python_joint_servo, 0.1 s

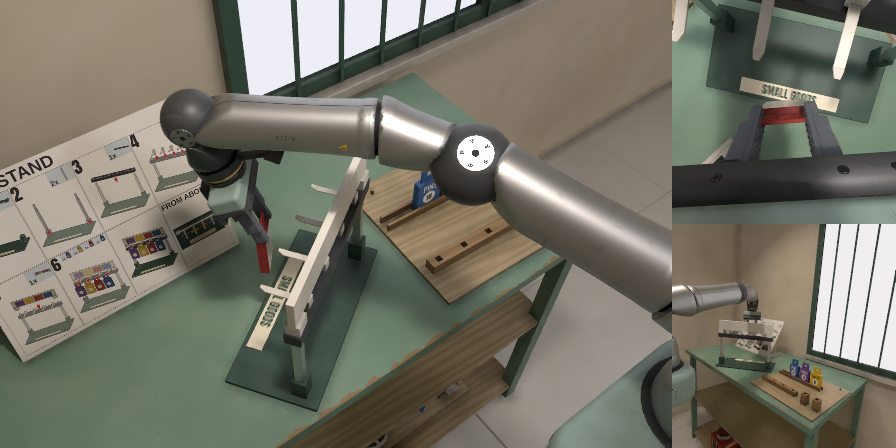R joints -15 76 63 35 117 -106 -7, 621 310 214, -19 -27 -94, -80 59 -1, 36. Torso joints 581. Camera 25 591 980, 53 -37 -76, -58 -82 0
arm.servo_j([-0.269, 1.326, 1.097, 0.615, 2.048, -1.844, -0.130])
arm.gripper.move(0.036)
torso.move(0.581)

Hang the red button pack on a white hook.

arm.servo_j([-0.238, 1.314, 1.126, 0.704, 2.124, -1.826, 0.144])
arm.gripper.move(0.000)
